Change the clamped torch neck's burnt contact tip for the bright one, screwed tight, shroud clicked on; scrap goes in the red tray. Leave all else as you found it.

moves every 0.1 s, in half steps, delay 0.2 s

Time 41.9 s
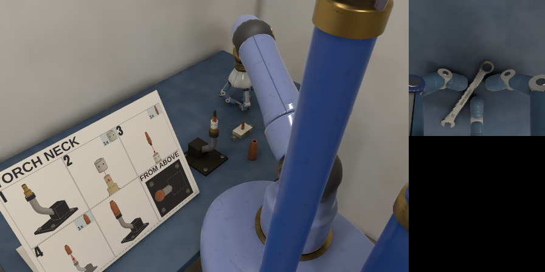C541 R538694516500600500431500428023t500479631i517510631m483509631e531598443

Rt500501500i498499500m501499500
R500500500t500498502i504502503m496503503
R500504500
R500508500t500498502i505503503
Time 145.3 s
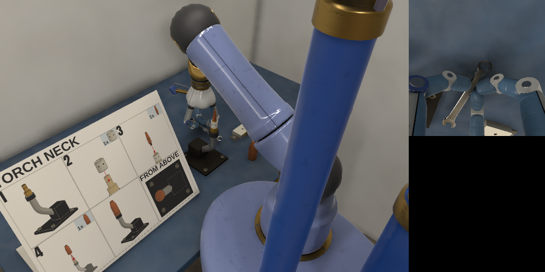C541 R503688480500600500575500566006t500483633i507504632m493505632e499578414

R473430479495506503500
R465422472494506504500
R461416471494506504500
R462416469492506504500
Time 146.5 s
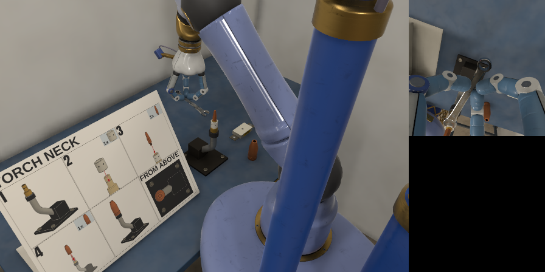C541 R493652463493600493581510558006t500483633i507504632m493504632e506558394

hold
hold
R503498499
R503498497
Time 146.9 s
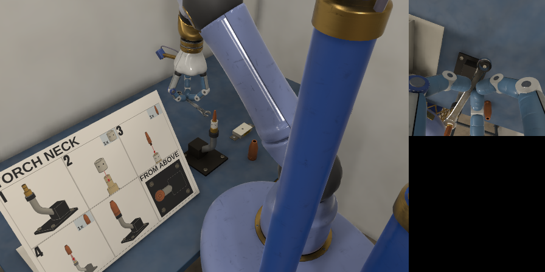C541 R494652463493599492581510558006t500483633i507504632m493504632e505558394

R503500497
R505500497497500501500
R505500497
R505500497
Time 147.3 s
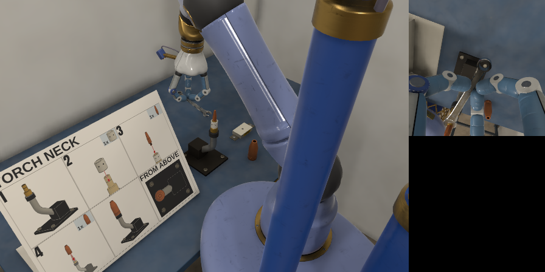C541 R494652463493599492581511558006t500483633i507504632m493504632e506558394

R503500497499502502500
R503498497
R506498496
R506500496
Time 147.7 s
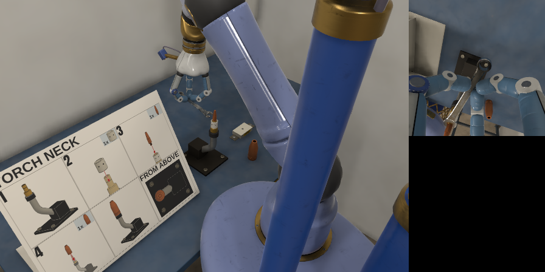C541 R495652462492599491581512557006t500483633i507504632m493504632e507557394

R506500496
R506498496
R508498496
R508500494498500499500
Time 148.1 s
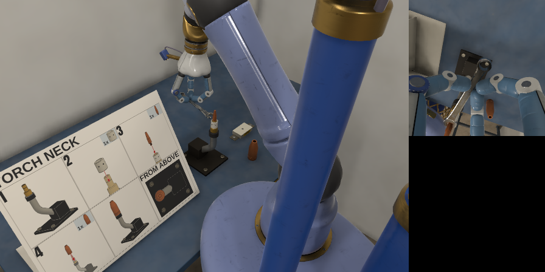C541 R496652461492599491581512557006t500483633i507504632m493504632e507557394

R508500494
R508500494
hold
hold
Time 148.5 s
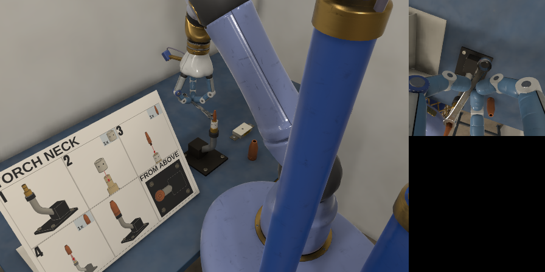C541 R497652460492599490581513557006t500483633i507504632m493504632e508556393

hold
R507498504500510500500
R515498507501518498500
R518498508503522497500
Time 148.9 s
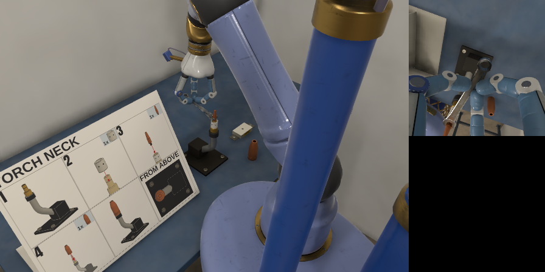C541 R498652460492599490581513557006t500483633i507504632m493504632e508555393

R518500508504524493500
R518498508506524489500
R518498508506522489500
R521498507506522489500
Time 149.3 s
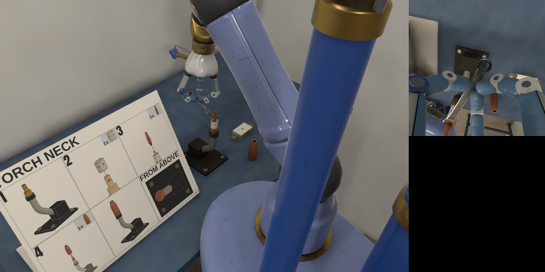C541 R501652462493599493590510544006t500483633i507504632m493504632e508555393

R521498507504524489500
R522498505502524492500
R522498503501522496500e489506501
R522500503500522500500
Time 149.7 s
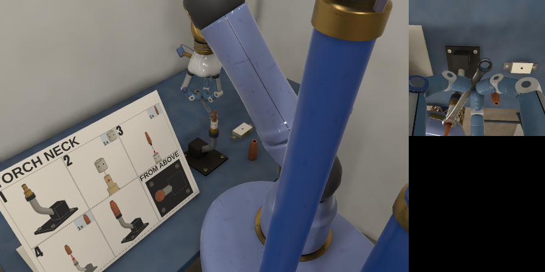C541 R505652463500600497596501528006t500483632i507504632m493504633e506557391

R523500501500522500500
R516498501500514500500
hold
hold
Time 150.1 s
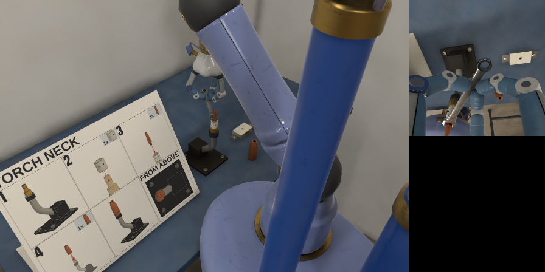C541 R509652464500600497599500511006t500483632i507504633m493504633e504557391

R500500500
R494500498500496500500
R490500499500490500500
R487498500498486499500
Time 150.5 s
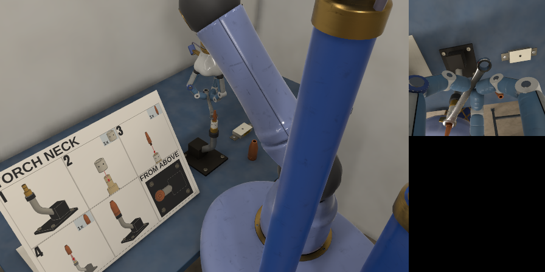C541 R509652464500600497600500509006t500483632i507504633m494504633e504557391

R487498506498490499500
R486500517500496500500
R483502528
R482502536500498500500
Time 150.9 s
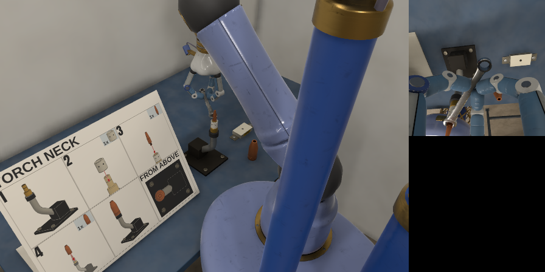C541 R507651465501600496599500517006t500483633i507504633m494505633e504558392

R488504536500488500500
R495508534501474503500
R507510530501460503500
R515514526501448503500
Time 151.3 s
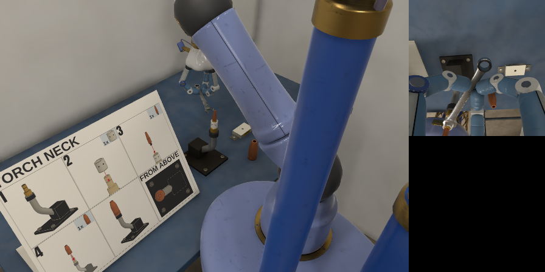C541 R504652472501600496597500523006t500483633i507504633m494505633e502562397

R520516523499442504500
R522516524499438504500
R521518526501438503500e515508526
R521518526501436503500
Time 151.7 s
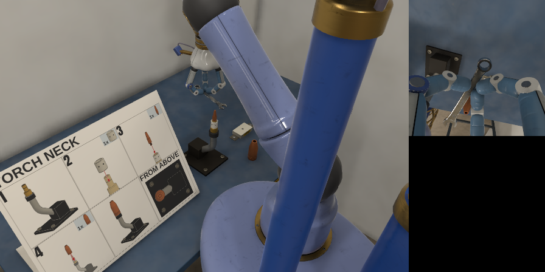C541 R507655478500600497582502558006t500483633i507504632m494505633e505563403

R519518525499438502500
R521518526499438502500
R522518524499438502500
R520516523501438503500
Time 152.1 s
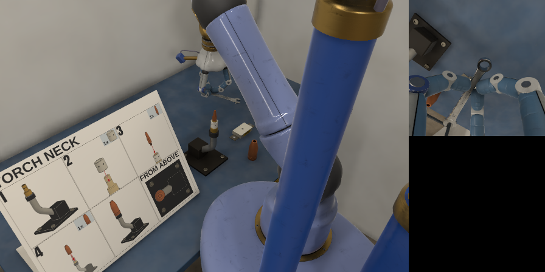C541 R511659483501600497546502589006t500483633i507504632m494505633e509565410

R521518526501436503500
R521518526501438503500
R521518526499438502500
R519518525499438502500
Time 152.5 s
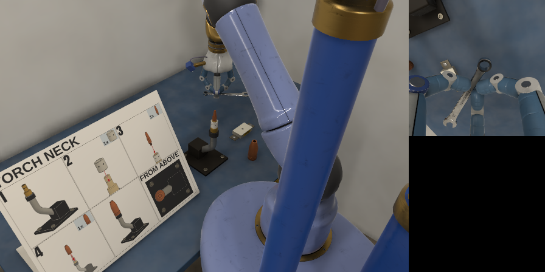C541 R516663489500600498501502600006t500483633i507504632m494505633e514567416

R519518525499438502500e517514525
R521516526501438503500e518514523
R522518524501438503500
R522518524501436503500
